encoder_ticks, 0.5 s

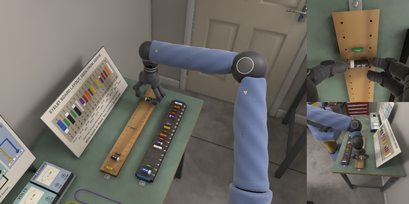R joints -19 135 -2 86 -62 55 -69, 666 -707 887, -1 21 -98, -100 8 3, 41, tips 0 -32 159, 15 34 161, -15 29 159. Torso joints 355. Base. Camera 232 147 1945, 28 -60 -75, -91 -42 0
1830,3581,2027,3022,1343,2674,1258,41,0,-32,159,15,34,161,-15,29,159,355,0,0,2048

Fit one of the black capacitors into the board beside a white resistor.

1895,3595,2031,3082,1318,2678,1287,27,0,-29,158,15,30,159,-15,29,159,355,0,0,2048
